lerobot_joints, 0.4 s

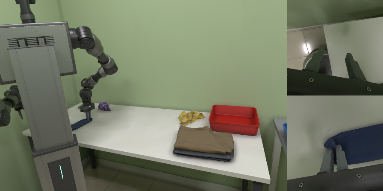R joints 49 35 -97 89 -54 -30 102, 380 -244 16, -2 5 -100, -55 83 5, 8. L joints -1 2 -13 112 -8 -99 42, 426 180 132, 21 -1 -98, 34 -94 8, 50. Torso joints 932. Base. Camera -1159 -72 636, 88 -38 -30, -42 -91 -8
{"right_j1.pos": 48.5, "right_j2.pos": 34.8, "right_j3.pos": -97.2, "right_j4.pos": 88.9, "right_j5.pos": -54.2, "right_j6.pos": -29.6, "right_j7.pos": 102.1, "right_grip.pos": 7, "left_j1.pos": -1.0, "left_j2.pos": 1.6, "left_j3.pos": -13.4, "left_j4.pos": 111.6, "left_j5.pos": -8.2, "left_j6.pos": -98.5, "left_j7.pos": 41.6, "left_grip.pos": 46, "t1.pos": 932.2, "forward.pos": 0.0, "left.pos": 0.0, "turn_left.pos": 0.0}

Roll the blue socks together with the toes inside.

{"right_j1.pos": 54.0, "right_j2.pos": 32.4, "right_j3.pos": -97.9, "right_j4.pos": 100.5, "right_j5.pos": -69.0, "right_j6.pos": -38.4, "right_j7.pos": 114.7, "right_grip.pos": 2, "left_j1.pos": -1.1, "left_j2.pos": 1.5, "left_j3.pos": -13.3, "left_j4.pos": 111.6, "left_j5.pos": -8.2, "left_j6.pos": -98.5, "left_j7.pos": 41.5, "left_grip.pos": 46, "t1.pos": 932.0, "forward.pos": 0.0, "left.pos": 0.0, "turn_left.pos": 0.0}
